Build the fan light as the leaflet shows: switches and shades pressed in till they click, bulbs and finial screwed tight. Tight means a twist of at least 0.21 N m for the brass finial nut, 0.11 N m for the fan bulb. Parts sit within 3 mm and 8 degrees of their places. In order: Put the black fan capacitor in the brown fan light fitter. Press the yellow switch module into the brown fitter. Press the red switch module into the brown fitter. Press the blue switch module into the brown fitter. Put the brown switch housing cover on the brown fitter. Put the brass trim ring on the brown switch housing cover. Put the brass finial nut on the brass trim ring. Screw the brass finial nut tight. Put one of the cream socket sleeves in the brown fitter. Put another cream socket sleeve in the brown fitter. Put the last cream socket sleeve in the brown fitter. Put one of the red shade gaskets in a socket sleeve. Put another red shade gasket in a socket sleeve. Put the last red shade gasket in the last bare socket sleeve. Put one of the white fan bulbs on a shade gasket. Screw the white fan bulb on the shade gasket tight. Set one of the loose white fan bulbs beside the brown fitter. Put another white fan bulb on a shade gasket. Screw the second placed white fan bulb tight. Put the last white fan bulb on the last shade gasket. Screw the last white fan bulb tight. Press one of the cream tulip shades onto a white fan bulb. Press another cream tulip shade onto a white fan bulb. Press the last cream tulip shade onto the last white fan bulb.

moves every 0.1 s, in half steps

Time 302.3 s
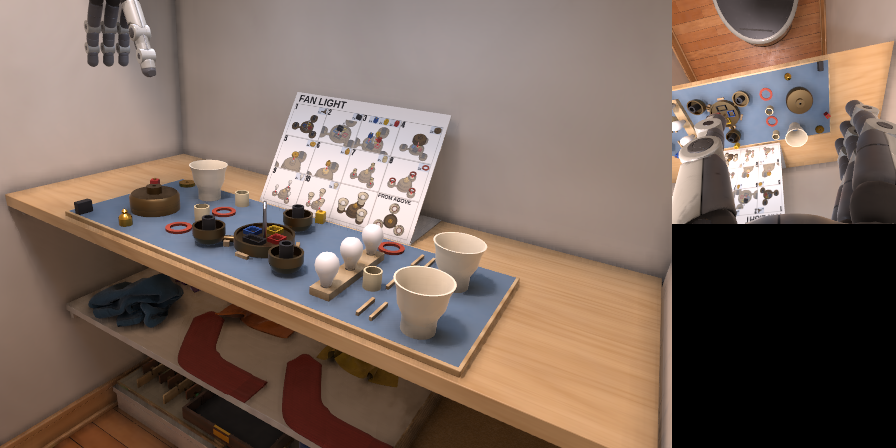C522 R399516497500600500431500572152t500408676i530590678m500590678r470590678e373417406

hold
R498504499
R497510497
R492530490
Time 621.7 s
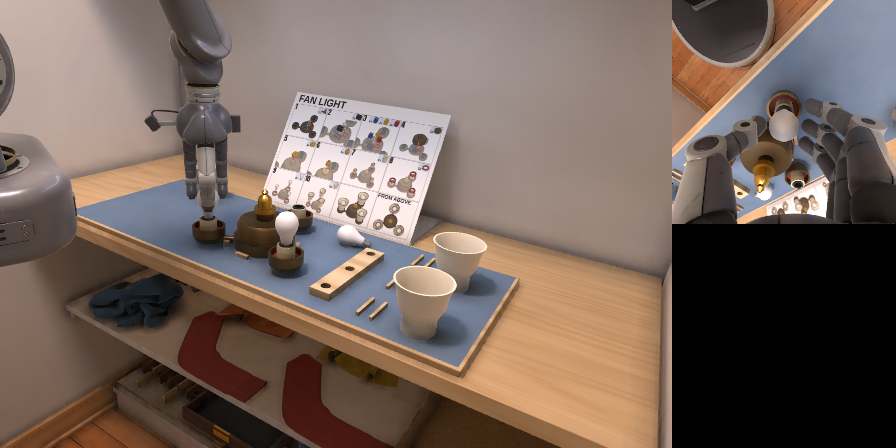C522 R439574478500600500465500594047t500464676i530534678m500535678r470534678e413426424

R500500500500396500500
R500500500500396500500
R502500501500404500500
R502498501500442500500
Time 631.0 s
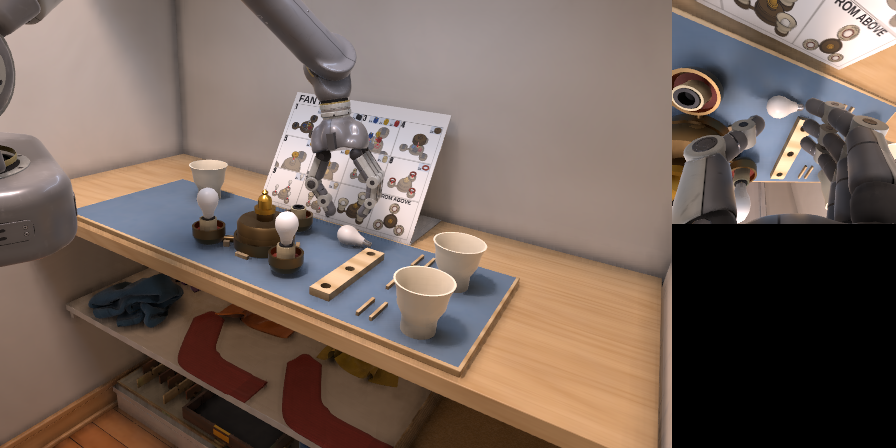C522 R508579485519597487597479485052t500461676i530536678m500537678r470536678e427454450

R497500501468412498500
R496500500468414492500
R496502500470416488500
R496502498475426486500
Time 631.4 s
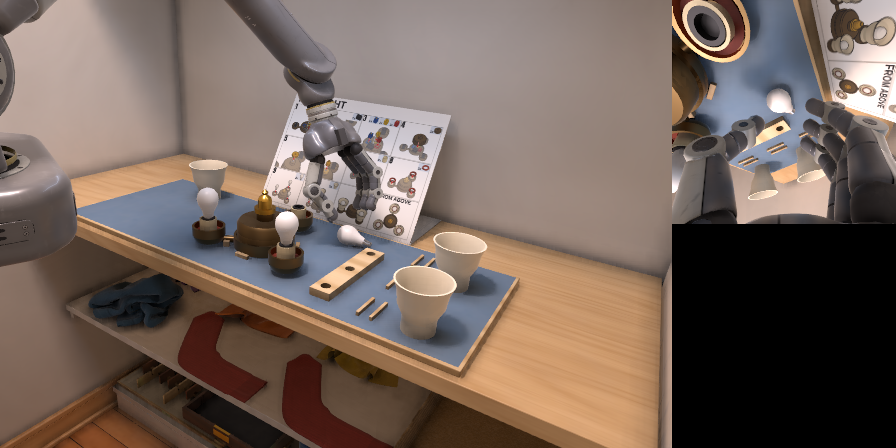C522 R508579485535592482582480554052t500461676i530536678m500537678r470536678e422453451

R496502498483440485500
R496502498490464489500
R498500499496482494500
hold
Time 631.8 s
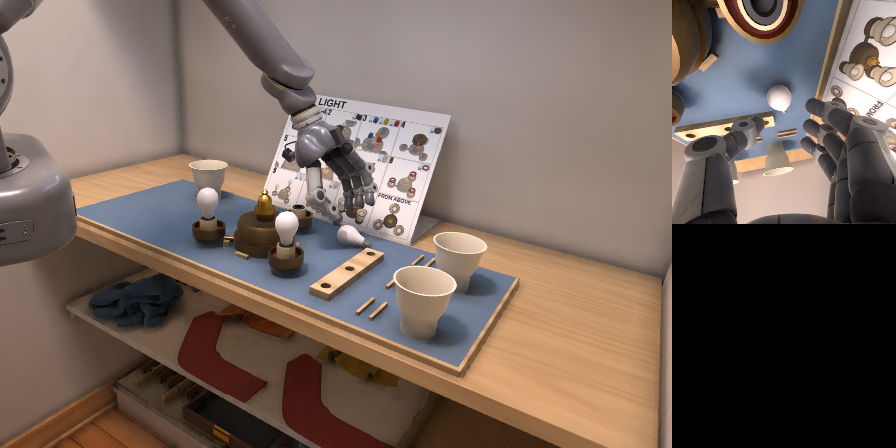C522 R508579485547587487559480578052t500461676i530536678m500537678r470536678e417451452

hold
hold
hold
R500514500
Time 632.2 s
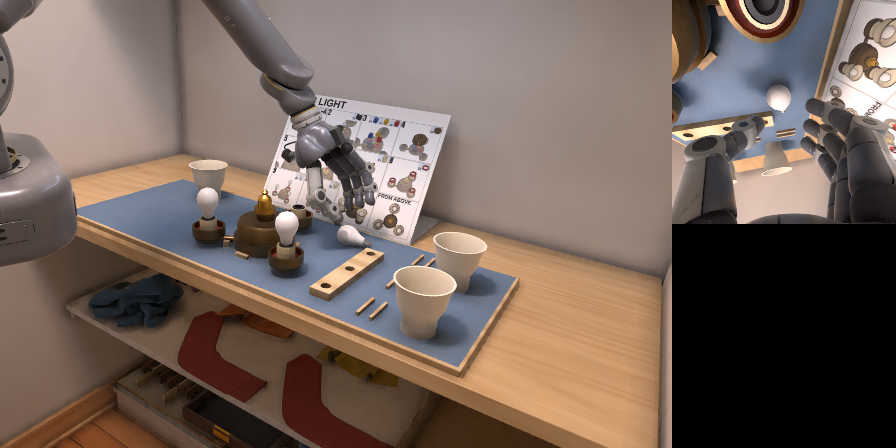C522 R508579485547587487559480578052t500461676i530536678m500537678r470536678e416451452

R503528499
R502540501
R500544500
R500538500500500500500
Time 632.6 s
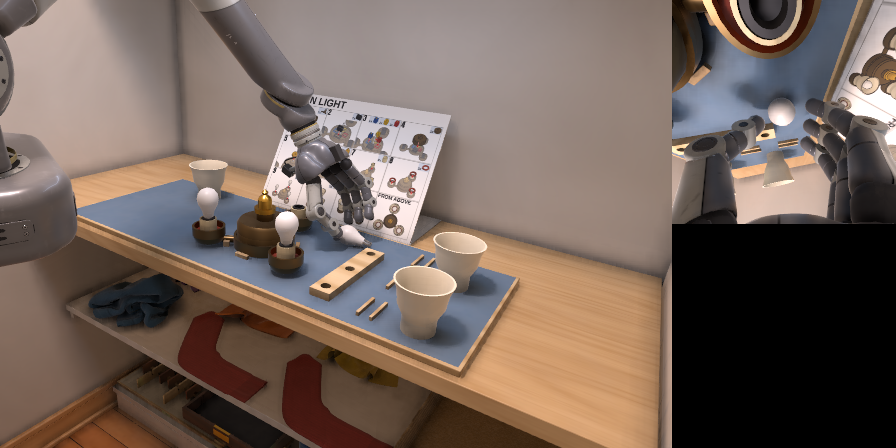C522 R508587485547587487559480578052t500461676i530536678m500537678r470536678e418457455

R500530500
R500520500
R501510498
R501504498
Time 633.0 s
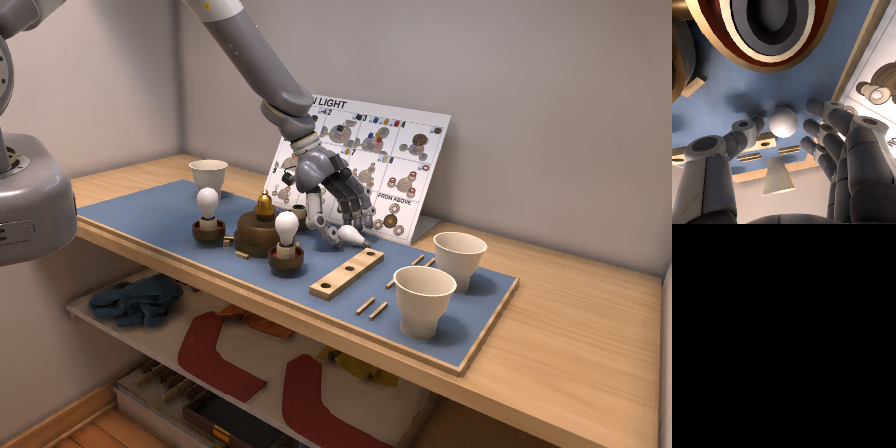C522 R508592485547587487559480579052t500461676i530536678m500537678r470536678e418460457

hold
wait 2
Rt500509500i500492500m500491500r500492500
Rt500512500i500488500m500488500r500489500
Rm500489500r500489500
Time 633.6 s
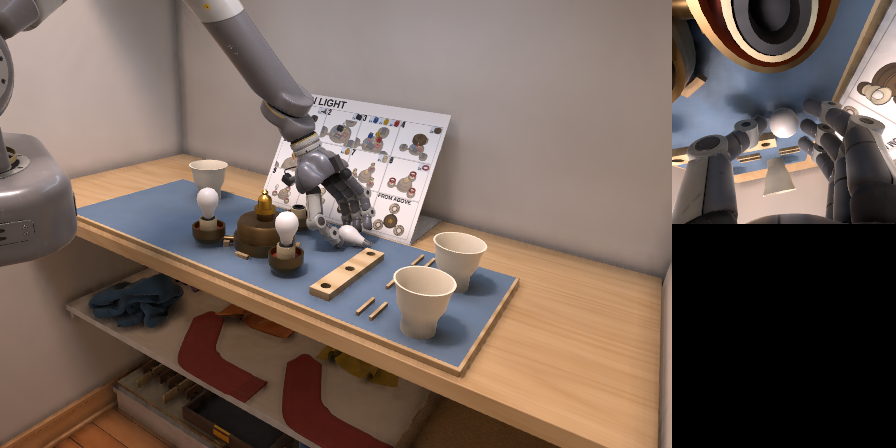C522 R508592485547587487559480579040t500467676i530530678m500530678r470531678e419460457

Rt500504499i500498500m500498500r500499500
Rt500505498i500500499m500497499r500500499
R500500500t500509497i500499499m500495498r500499499
R500496500t500508497
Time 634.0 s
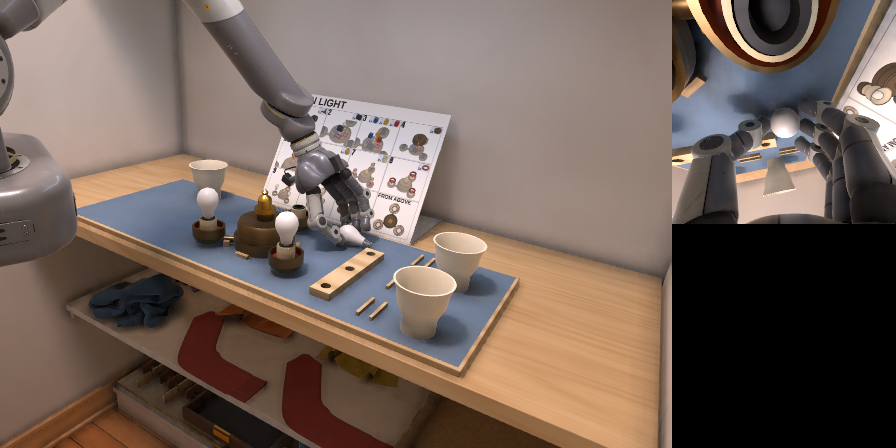C522 R508592485547587487559480579036t500471676i530526677m500531679r470527677e419460457

R500488500t500509498i500497500m500491498r500497500
R500478500t500507498m500490497
R500468500r500498500
R500462500t500507498i500498499m500488497
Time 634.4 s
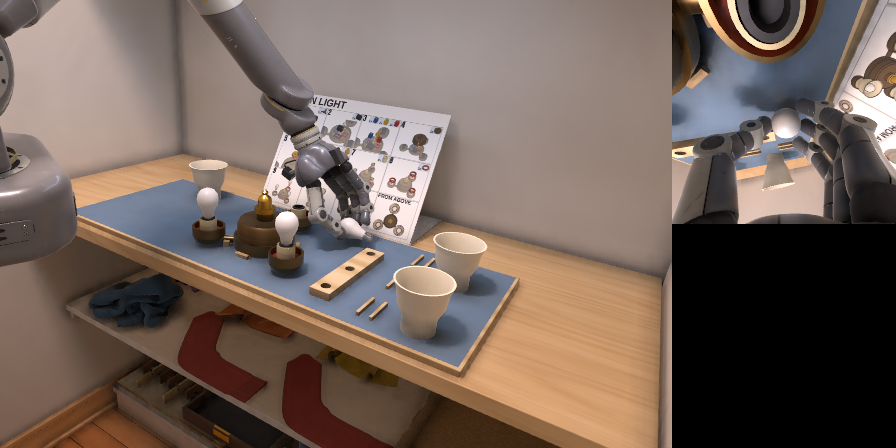C522 R508588485547587487558480579035t500472675i530524677m500531679r470524677e418457455

R500456500r500498500
R500460500499498502500
R497472501501494503500
R495472502503480508500
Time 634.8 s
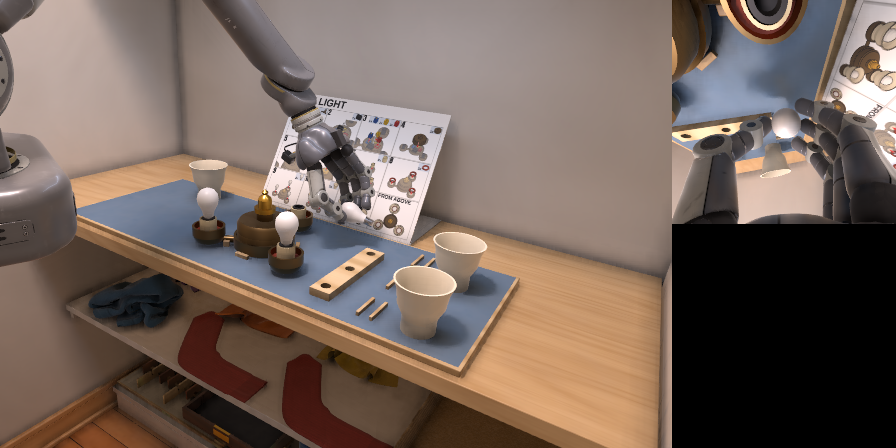C522 R508580485547588489557480580035t500472675i530522676m500531679r470522677e417451451

R489454504503460517500
R487444505503448523500
R489452506502446525500
R490464508500448524500
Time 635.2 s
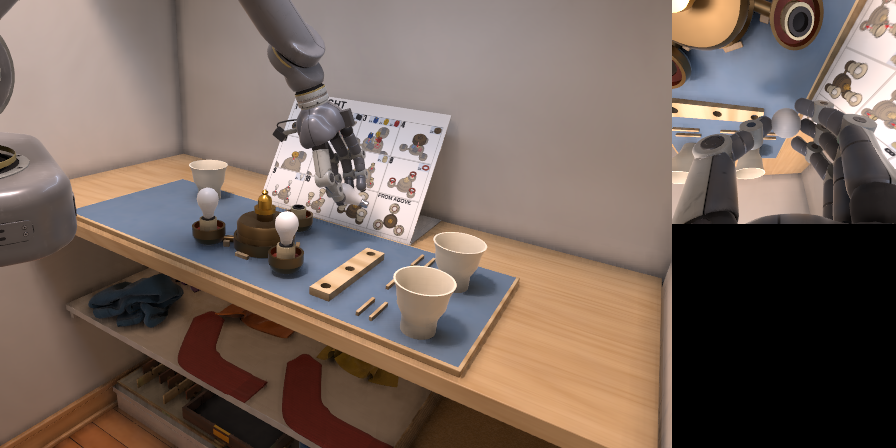C522 R505571486537593503532485593035t500472675i530522676m500531679r470522677e429438433

R489470510500448524500
R487476509496444527500
R486488511493440530500
R487496514491438529500
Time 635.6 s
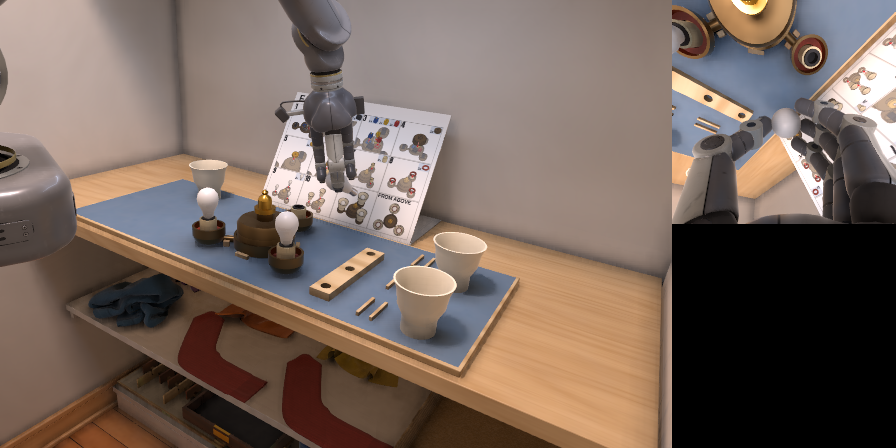C522 R501565489512599511488491599035t500472675i530522676m500531679r470522677e443436421

R484500517484430530500
R480500519478424529500e553560529
R477502522471420529500e537572552
R473504525466414526500e522584572
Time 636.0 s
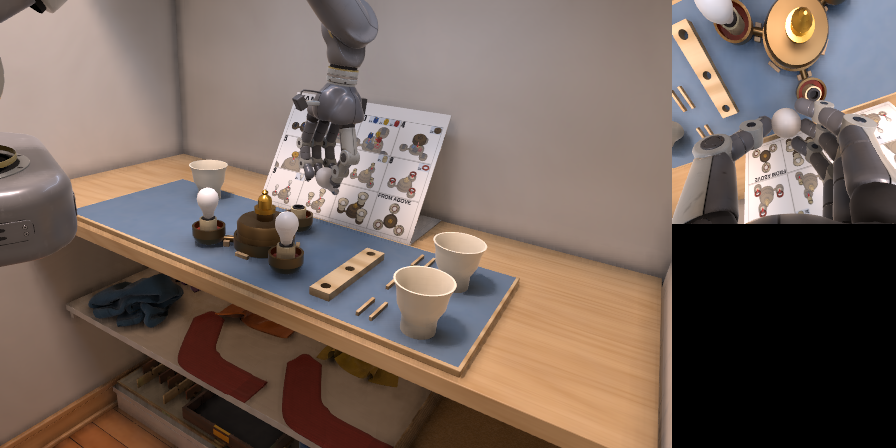C522 R497564492489599494437498577035t500472675i530522676m500531679r470522677e454448426

R471504524462414520500
R469504525459416512500
R467504524457416502500
R465506524458416496500
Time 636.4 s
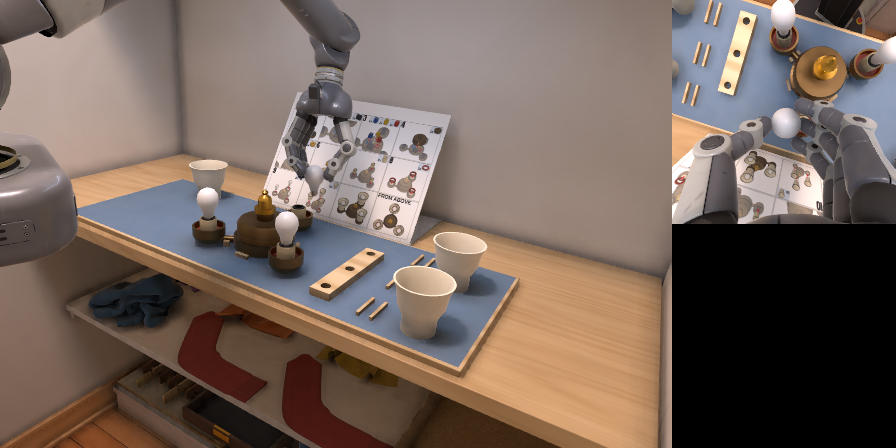C522 R491564497496591459403505522035t500473675i530522676m500531679r470522677e450464444

R463508523459418490500
R462512520461420484500
R466518517467428480500
R473520512474442479500
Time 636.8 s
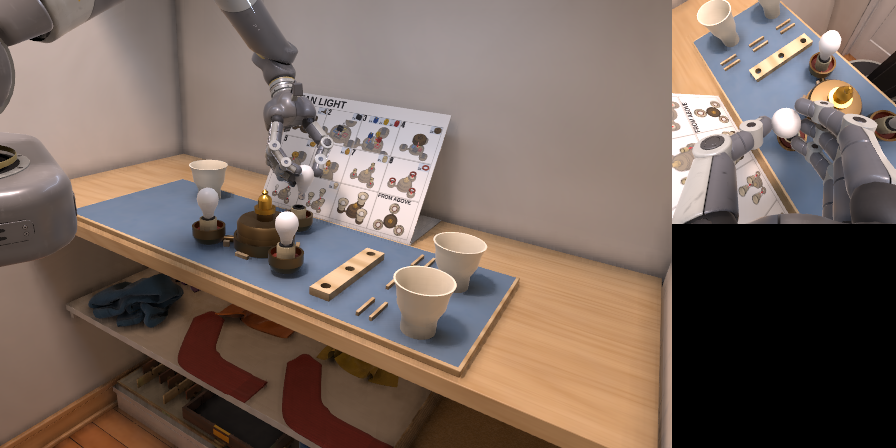C522 R484567501534576444409513461035t500473675i530522676m500531679r470522677e433468456

R483518508484460486500
R491512505493480492500
R497506501497492497500
hold
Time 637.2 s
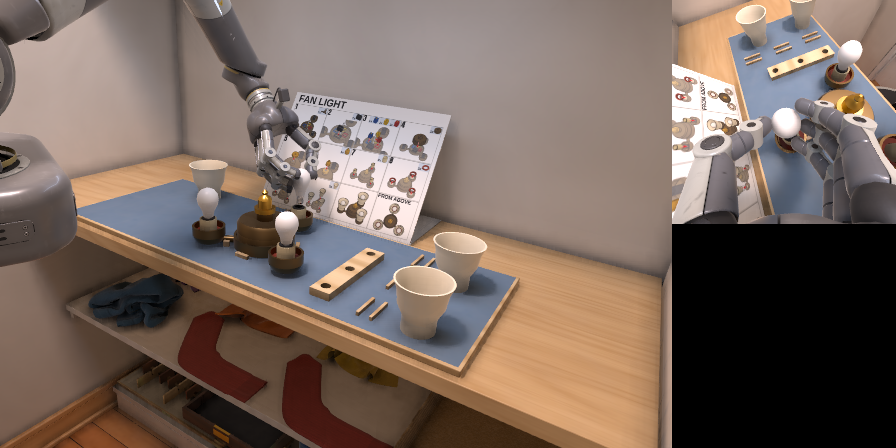C522 R482569502550568447419515443035t500473675i530522676m500531679r470522677e427467458

R498500499
hold
hold
hold
R498502504
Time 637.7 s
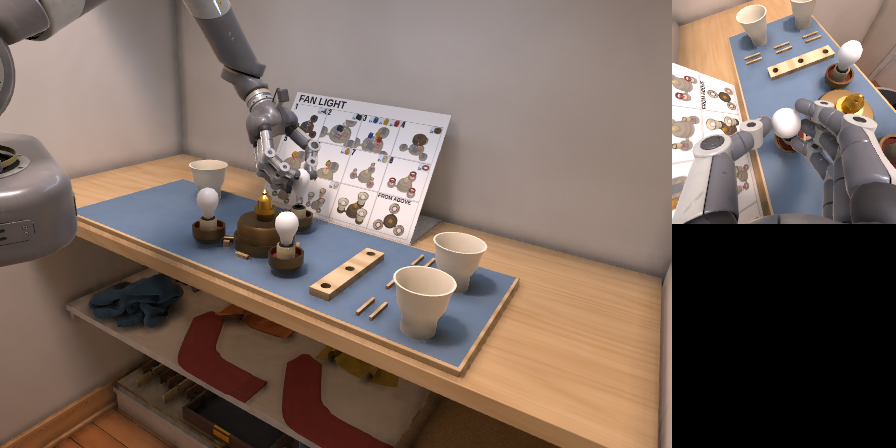C522 R482569502550568447419515443035t500473675i530522676m500531679r470522677e427467458

R495502506
R496504505
R499508502
R500510500
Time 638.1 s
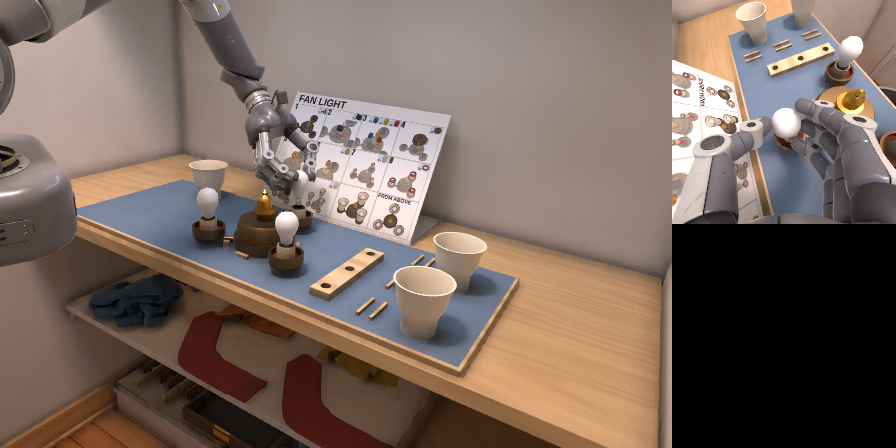C522 R481571503550568447419515443035t500473675i530522676m500531679r470522677e426469459

R500510500
R500508500
R500508500
R500510500
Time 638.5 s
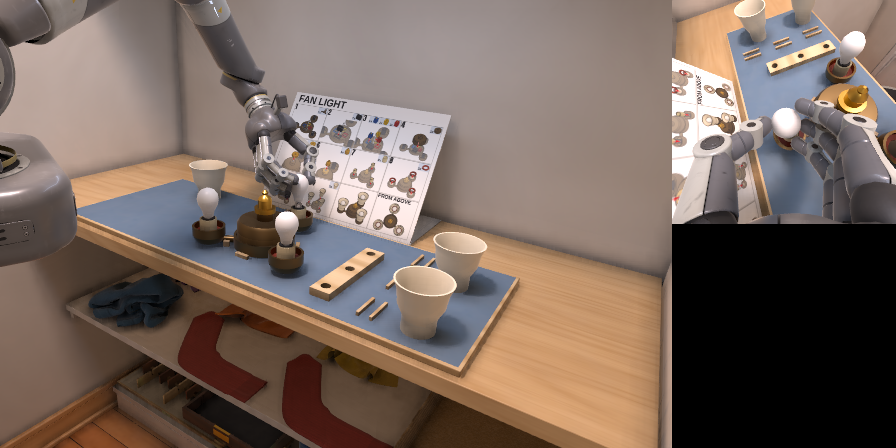C522 R481573503550568447419515443035t500473675i530522676m500531679r470522677e427470460

R500510500
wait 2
R500500500
hold
Rt500506499m500487497
hold
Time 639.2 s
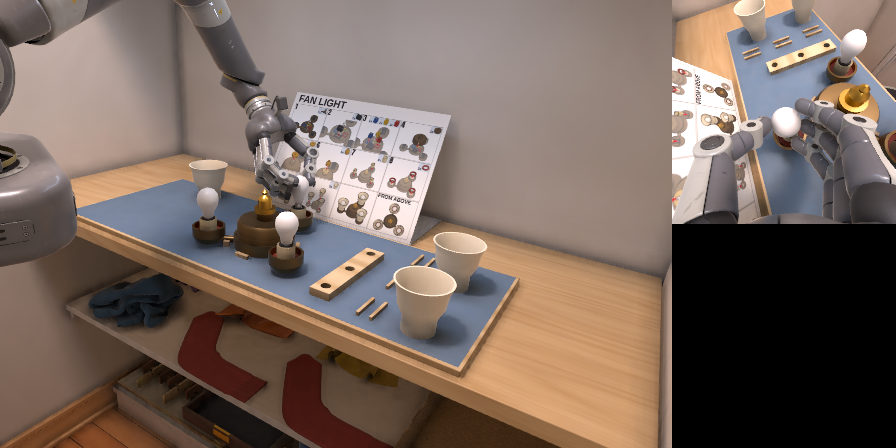C522 R481573503550568447419515443035t500472675i530522676m500531679r470522677e427470460

hold
hold
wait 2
R500502500t500506499m500490497
R500504500502500501500t500502500m500496499
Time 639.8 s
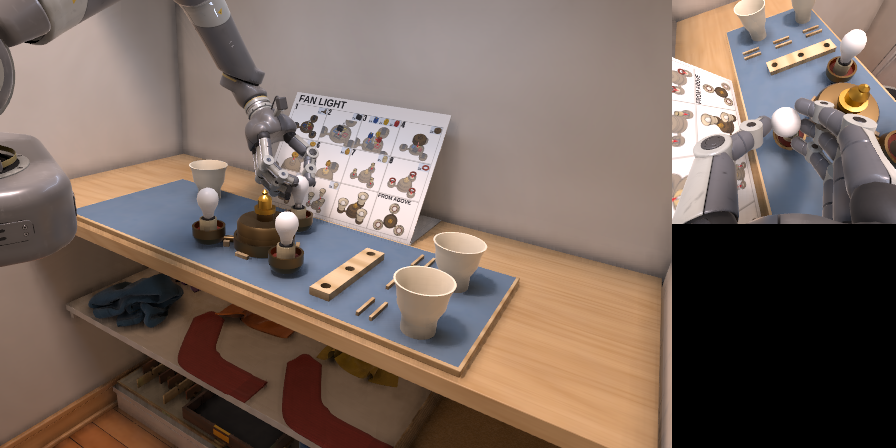C522 R481573503551568447419516443035t500472676i530522676m500531679r470522677e427470460

R500504500505498504500t500499500i500501500m500501500r500501500
R502502496508498510500t500498500i500502500m500502500r500502500
R506498492521496525500t500497500i500504500m500503500r500504500
R507492490535494538500t500496500i500505500m500505500r500505500
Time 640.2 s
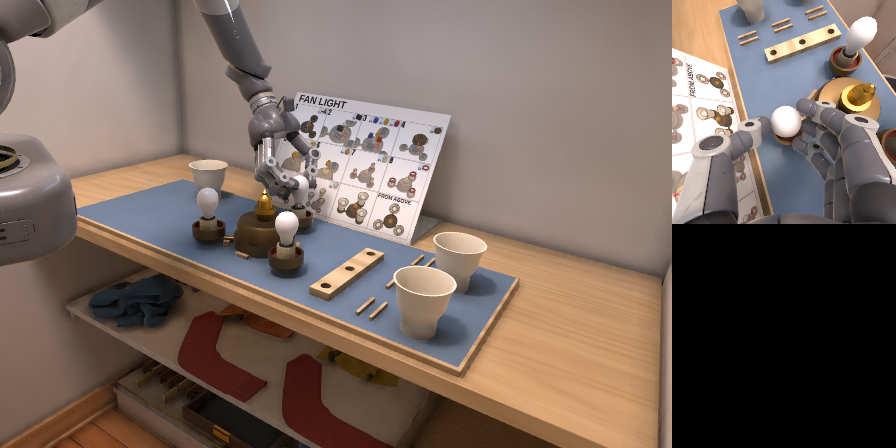C522 R482574502542580457419511442041t500469676i530525676m500533679r470525677e432464455

R508490488543496542500t500492500i500509501m500505500r500510501e567420407
R505492489543496542500i500509502m500502500r500509501e566434405
R504494491542496543500r500507501e572450401
R507494490540498543500t500498500i500504501
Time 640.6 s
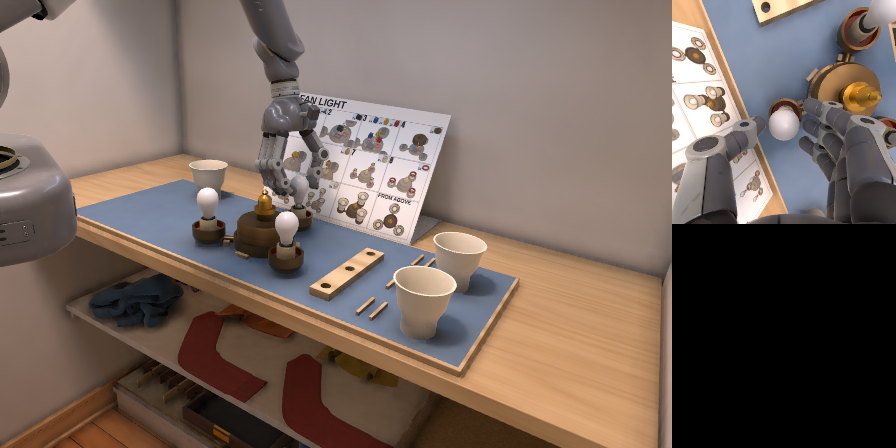C522 R482573501514598486418504442051t500462676i530534678m500536679r470534678e446450435

R509494491537498539500
R506496496524500524500r500501500
hold
hold
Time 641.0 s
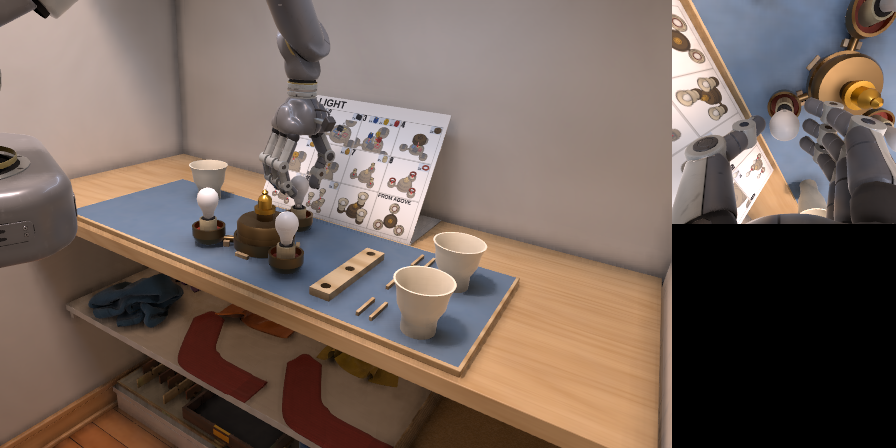C522 R483572500501600499418500443051t500462676i530535678m500536679r470535678e456448423

hold
hold
hold
Rt500509500i500491500m500490500r500492500
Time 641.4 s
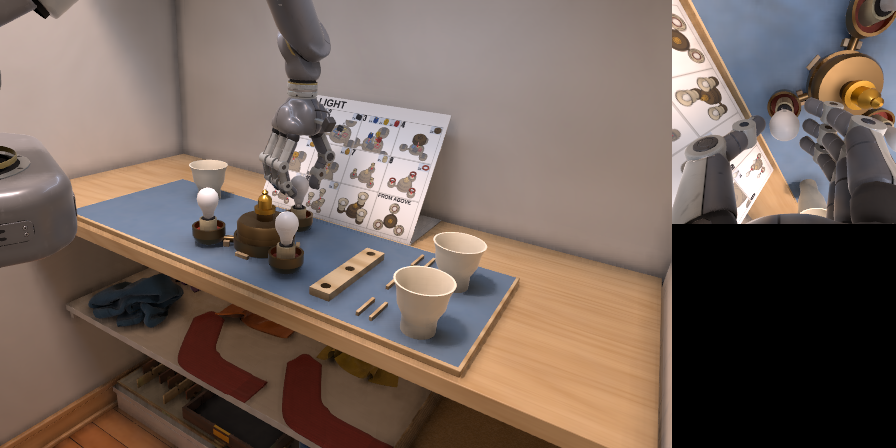C522 R483573500500600499418500443050t500462676i530535678m500536679r470535678e456448423

Rt500502500i500499500m500498500r500499500
Rt500506499i500497500m500497499r500497500
Rt500506500i500494500m500493499r500495500
Rt500505500i500494500m500494500r500495500
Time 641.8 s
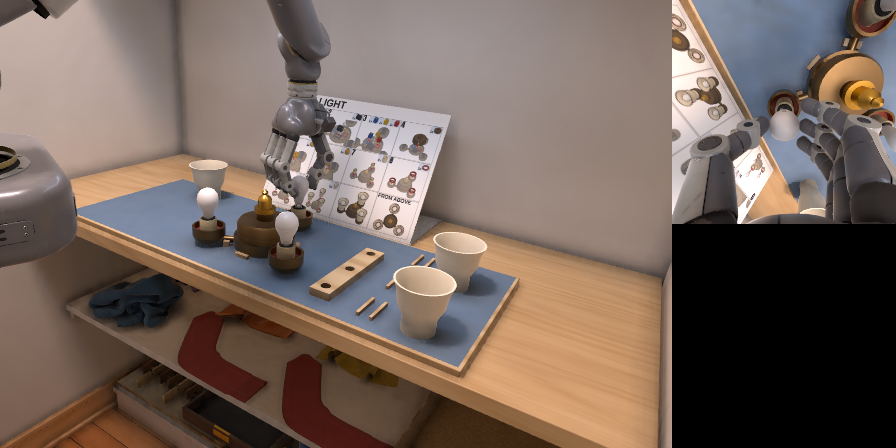C522 R483573500500600499418500443038t500469676i530528678m500530678r470529678e456448423

Rt500499500i500494500m500499500r500495500
Rt500502499i500499499m500498499r500500499
Rt500506498i500499499m500496498r500499499
Rt500510497i500497499m500494498r500497499
Rt500511497m500493498
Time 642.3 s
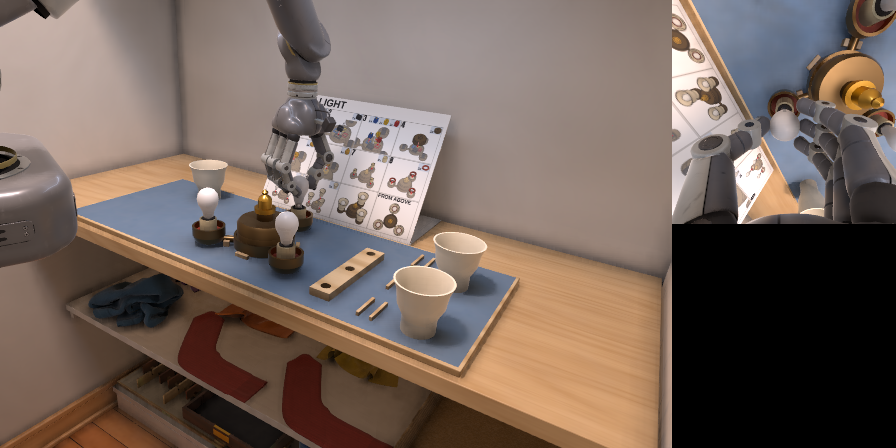C522 R483573500500600499418500443037t500470675i530524677m500530678r470526677e456448423

R500500500502514501500
R501498498502540501500r500498500
R501498498500568500500i500499500m500491499
R501500498500590500500
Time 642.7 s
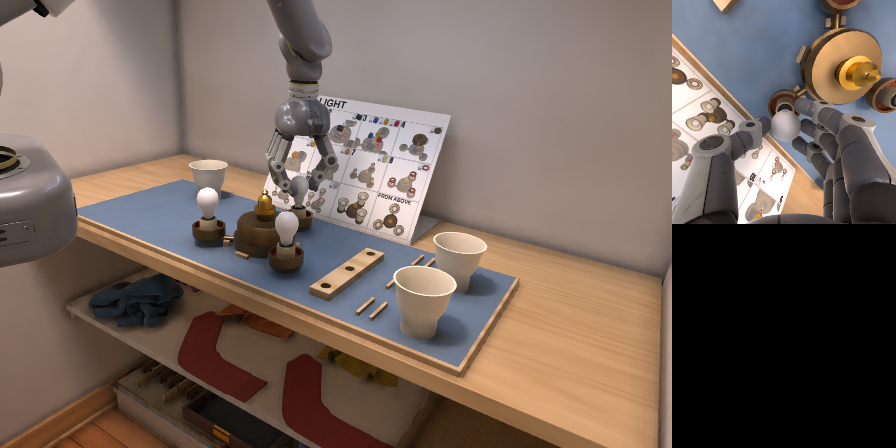C522 R483573500500600500402500478037t500471675i530522677m500531678r470523677e455447424

R502500496500604500500
R502500496500608500500
R499500497498608499500
R499500497498606499500i500499500m500489498r500499500
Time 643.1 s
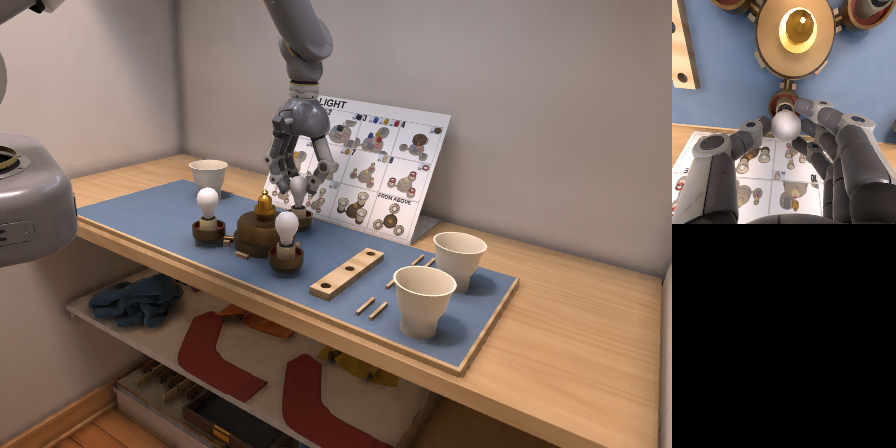C522 R483573500500600500413500548036t500472675i530522677m500531679r470523677e449445428

R499498497500606500500
R499498497500608500500
R496500498500608500500
R496500498501606498500
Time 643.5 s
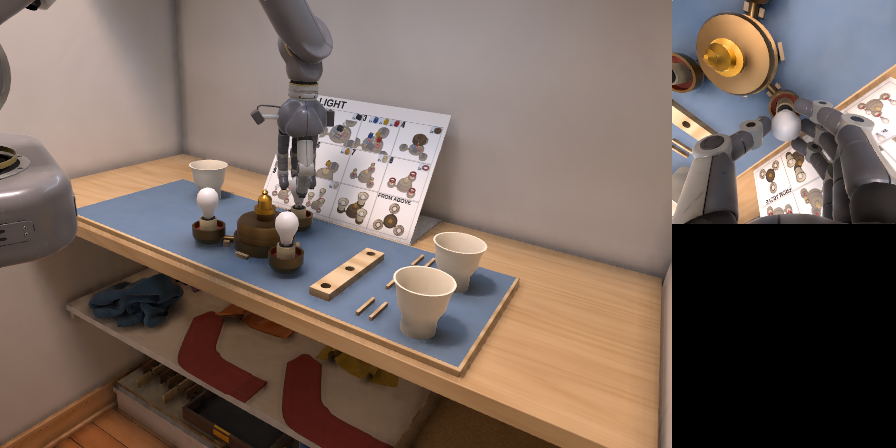C522 R483573499500600500477500597036t500472675i530521677m500531679r470522677e443444432

R497498501500606500500
R497498501500610500500
R497500501498612499500
R497500501500612500500
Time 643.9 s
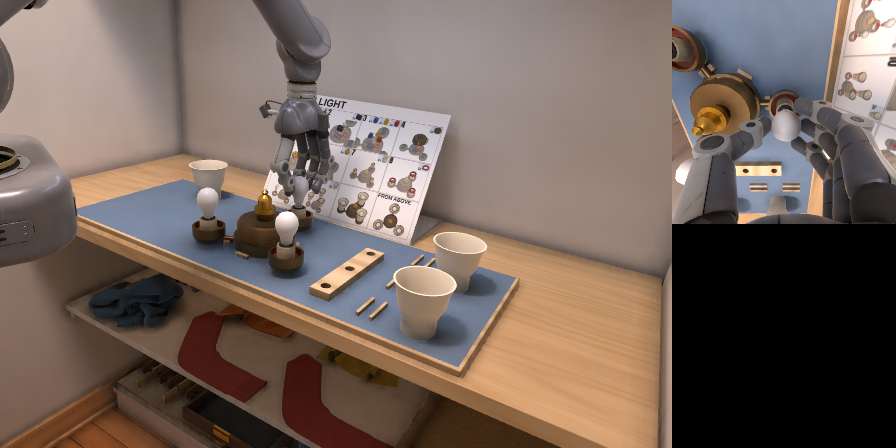C522 R482573499500600500558500581036t500472675i530521677m500531679r470522677e436444436

R499500502500612500500
R499498502500612500500
R499500502500612500500
R501500503500612500500
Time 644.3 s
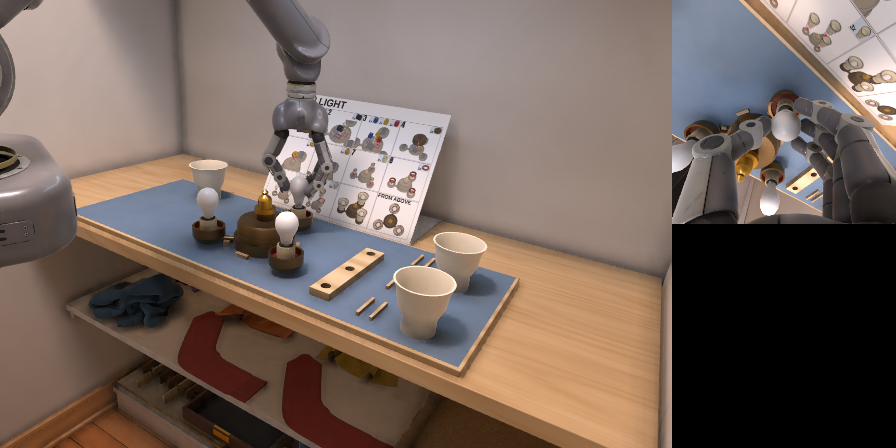C522 R482573500500600500600500508036t500472675i530521677m500531679r470522677e429445441

R501500503500612500500
R501500503498612499500e459516532
R502500501498612499500
R504500502500612500500i500499500m500488497r500499500
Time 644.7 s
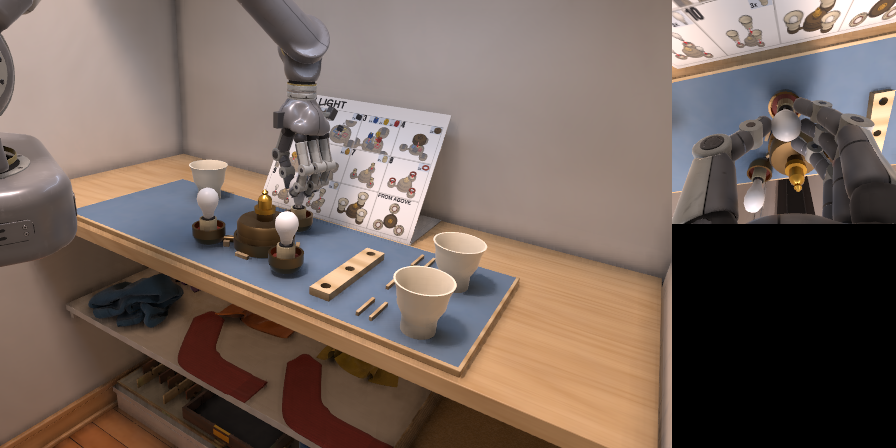C522 R482573500500600500570500428036t500472675i530521677m500531679r470522677e420448448

R504500500500612500500
R503500499501612498500
R503500499501612498500
R503500499500612500500
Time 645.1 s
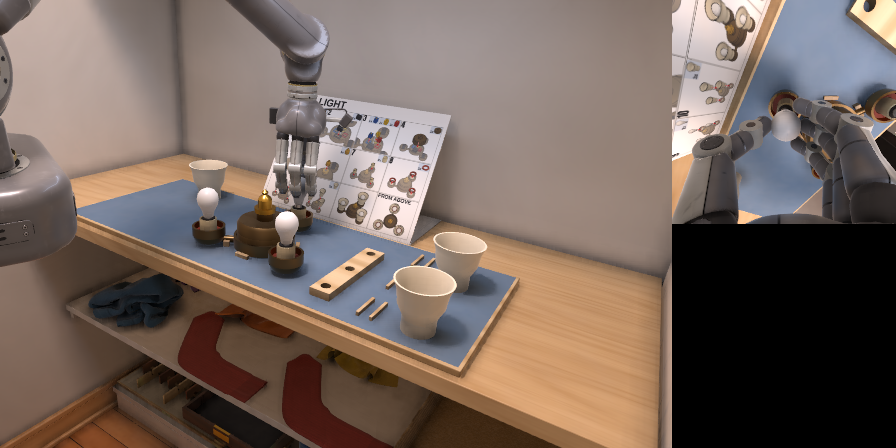C522 R483573501500600500489500401036t500472675i530520677m500531679r470521677e412453453

R503500499500604500500
R503498499500562500500
R501498498500520500500
hold
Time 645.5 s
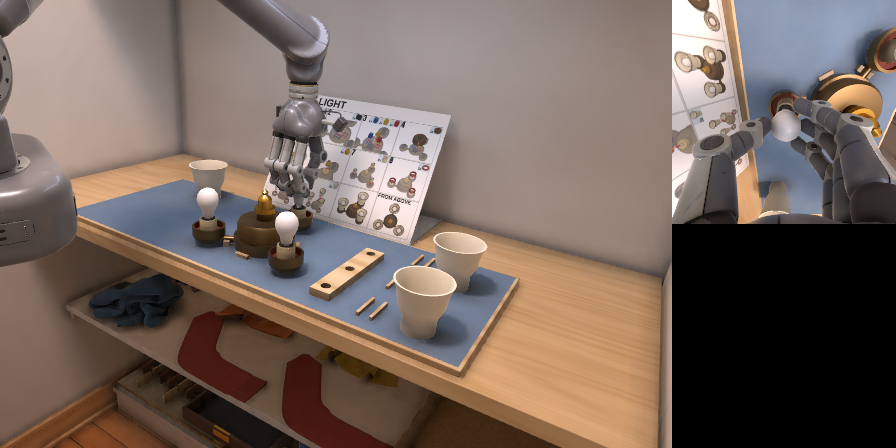C522 R483573501500600500443500418036t500472675i530520677m500531679r470521677e408457457

hold
R500500500498496499500t500506499m500491498
R500498500498492499500t500502500m500497499
R501498498500480500500t500499500i500501500m500501500r500501500
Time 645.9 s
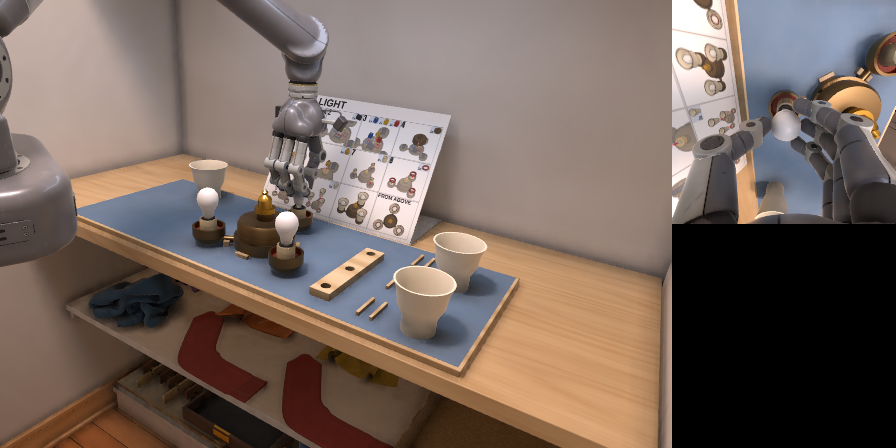C522 R483573501500600500447500415038t500471676i530520677m500532679r470521677e408457457

R499500497500462500500t500498500i500503500m500502500r500503500
R499500497500432500500t500496500i500504500m500503500r500504500
R496500498499406502500t500496500i500505500m500504500r500505500
R499500497499398502500t500493500i500511501r500509501
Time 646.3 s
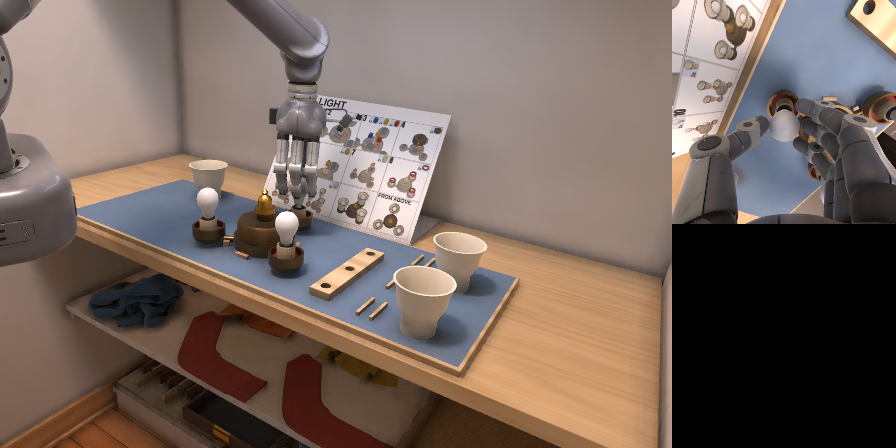C522 R483573500500600500502500400045t500467676i530525677m500536679r470526677e413453453

R501498498500396500500t500494500m500500499r500508501
R498498499500394500500t500497500m500498499r500506501
R498498499500396500500i500504500r500503500
R500500500500396500500t500501500i500502500r500502500
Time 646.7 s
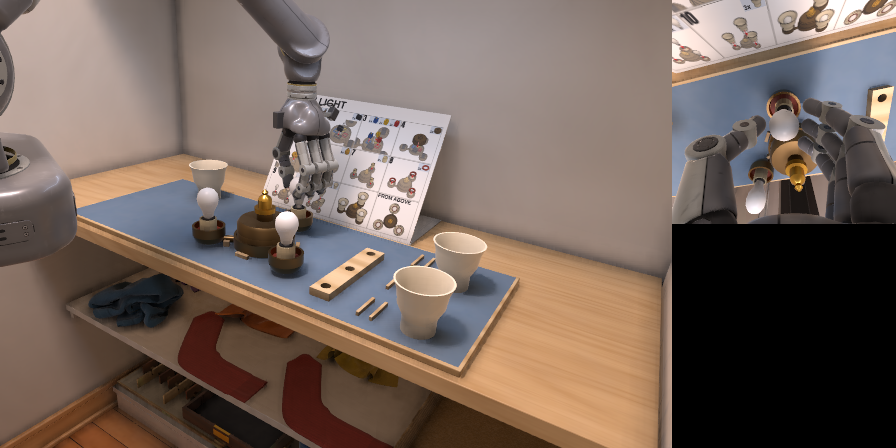C522 R482573500501600500574499433049t500463676i530533678m500535678r470533678e420448448

R500500500499396502500
R500500500499396502500
R501500498502396501500
R501500498502396501500
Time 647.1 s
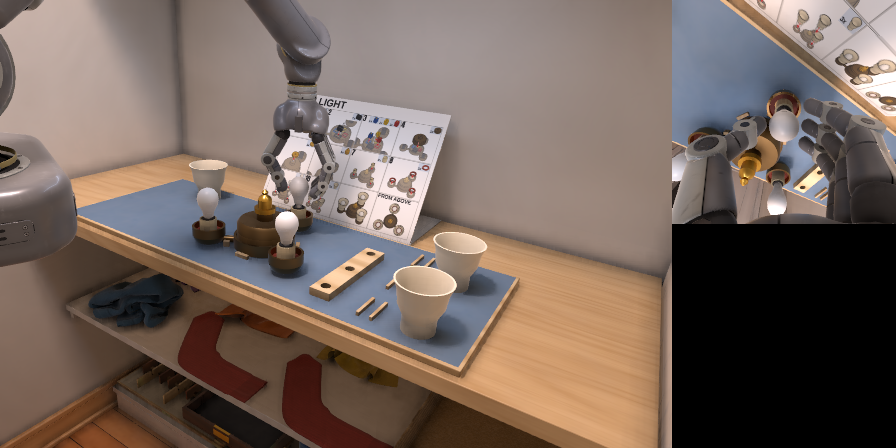C522 R482573500500600500600500498048t500464676i530534678m500535678r470534678e428445442

R500498500499396502500
R500498500499396502500
R501500498500396500500
R501500498500396500500
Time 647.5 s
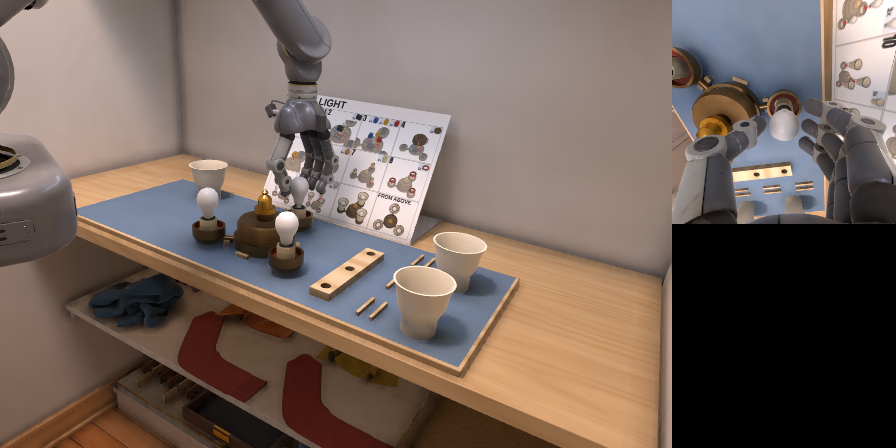C522 R482573500500600500562500578048t500464676i530534678m500535678r470534678e435444437

R500500500500396500500
R500500500500396500500
R500500500500394500500
R500500500500394500500
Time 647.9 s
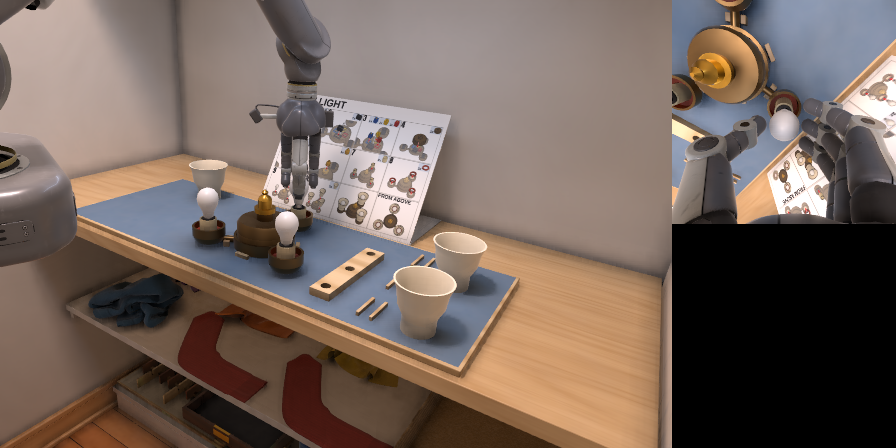C522 R483573500500600500485500599048t500464676i530534678m500535678r470534678e442444433

R500500500499396502500e525504485
R501500498499396502500
R502500501500404500500
R502500501500442500500
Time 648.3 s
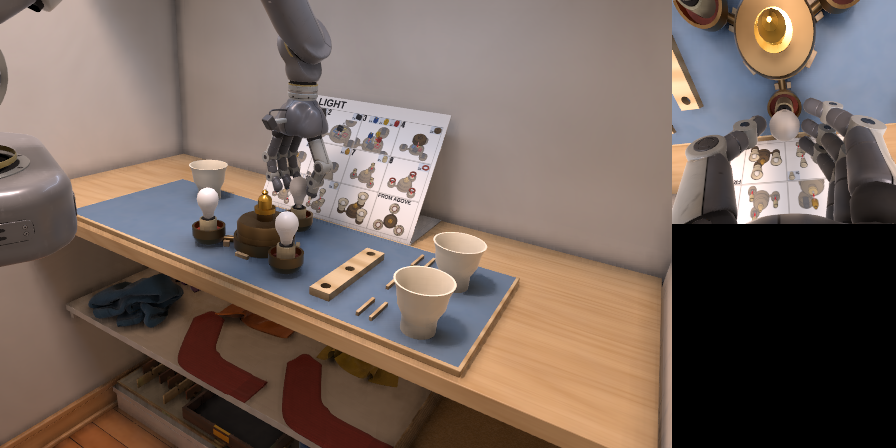C522 R483573500500600500422500563048t500464676i530534678m500535678r470534678e447445429

R500500500500480500500
hold
hold
Rt500504500i500496500m500495500r500496500
Rt500510500i500490500m500494500r500490500
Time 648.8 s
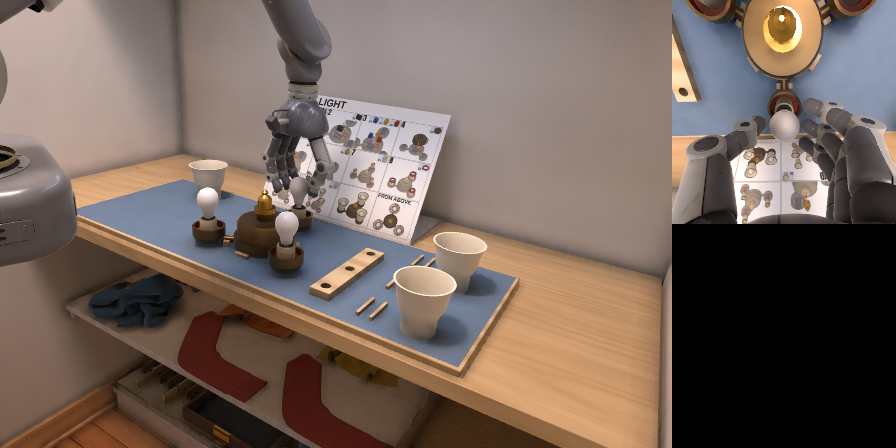C522 R483573500500600500420500560046t500464676i530533678m500534678r470533678e448445429

Rt500505500i500495500m500494500r500495500
Rt500505500i500495500m500499500r500495500
Rt500502499i500500499m500497499r500501500
Rt500506498i500498499m500495498r500498499
Rt500509497i500497499m500493498r500497499
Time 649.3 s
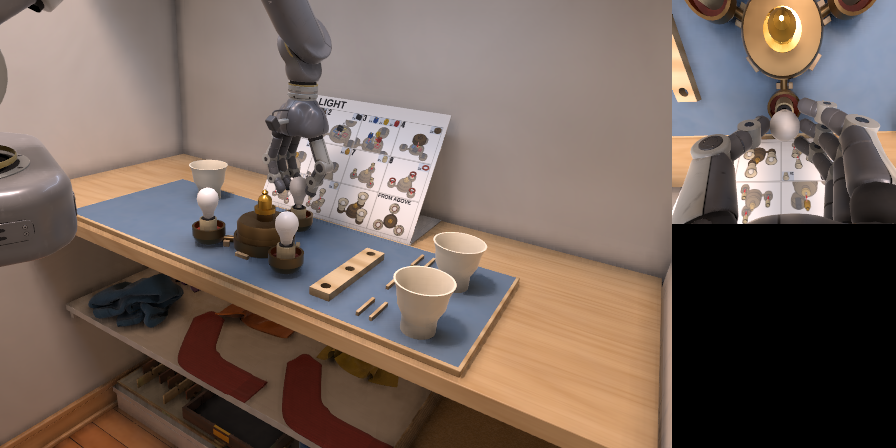C522 R483573500500600500420500560038t500469676i530526677m500531678r470527678e448445429

Rt500510497
R500498500500506500500i500497500r500497500
R500498500500528500500m500492499
R500498500500554500500
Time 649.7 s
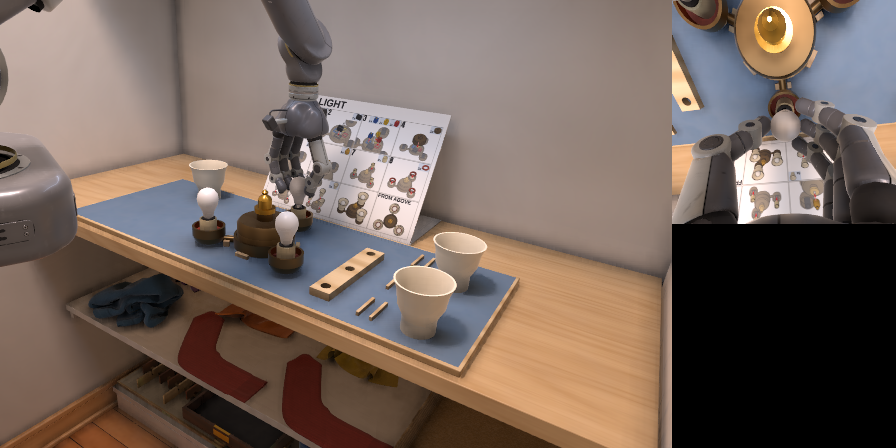C522 R483573500500600500426500568037t500471675i530523677m500531678r470523677e447445429

R499498497500580500500t500509498i500499500m500491498r500499500
R499500497500600500500i500499500
R499500497500608500500
R498500499500608500500i500499500m500489498r500499500
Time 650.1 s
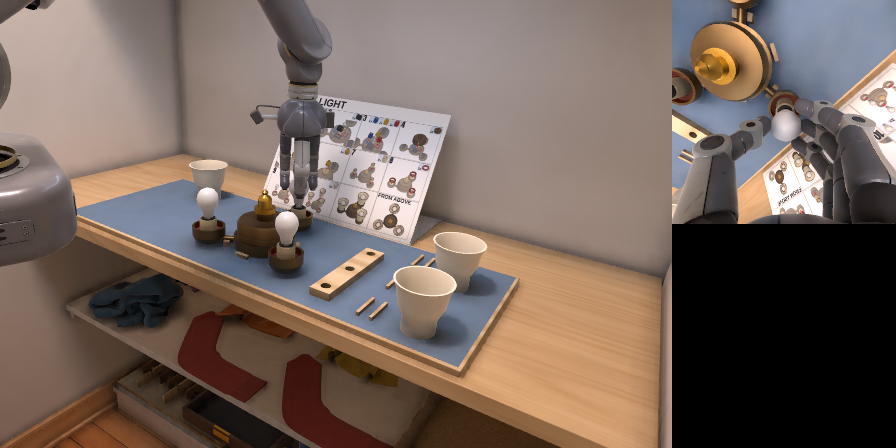C522 R483573499500600500500500600037t500472676i530522677m500532679r470522677e442444432

R497500501500608500500
R497500501498608499500
R497500501498610499500
R497500501500612500500
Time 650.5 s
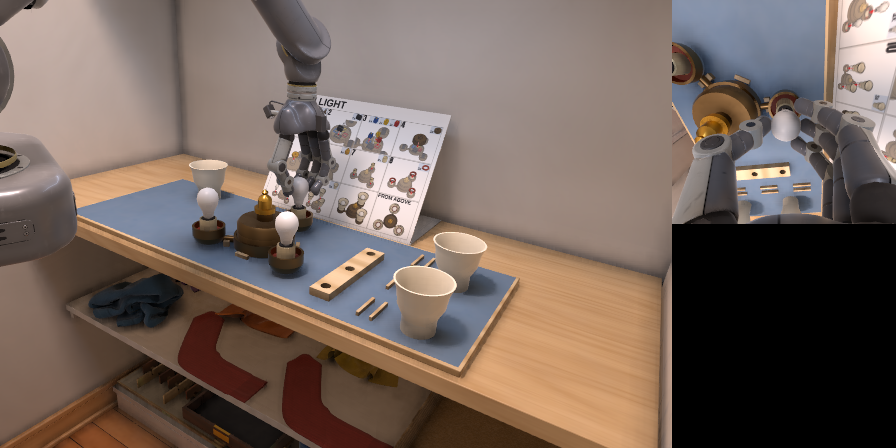C522 R482573500500600500567500574037t500471676i530522677m500531679r470522677e435444437

R499500502501614498500
R499500502500614500500
R499500502500612500500
R501500503500612500500
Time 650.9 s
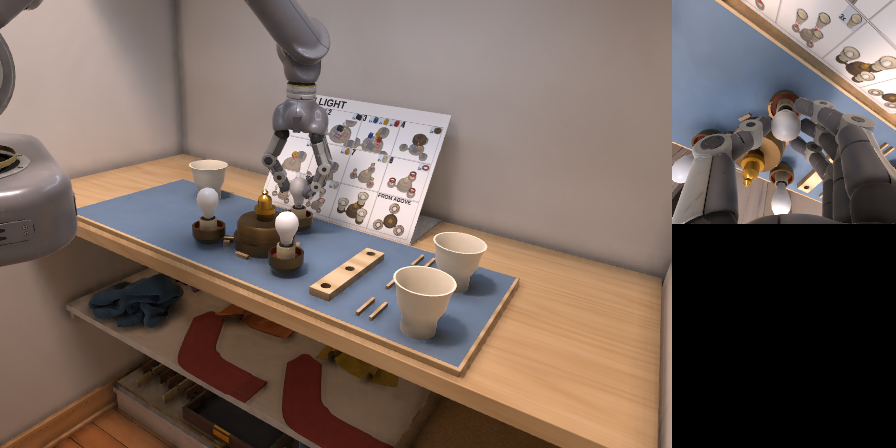C522 R482574500500600500600500495037t500472676i530521677m500531679r470522677e428445442

R501500503500614500500e460516530
R501500503500614500500
R502500501498612499500
R504500502500612500500
